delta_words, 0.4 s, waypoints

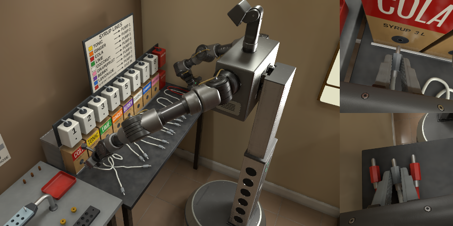R 240 1276 1817, 56 80 -22, -37 0 -93, 16. L -415 1231 1114, -55 79 29, 47 0 88, 17. Camera 1295, 1 62 78, 100 -1 0

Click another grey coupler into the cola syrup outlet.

R right 0 tipaway 0 close 15 L left 13 down 1 away 8 close 17
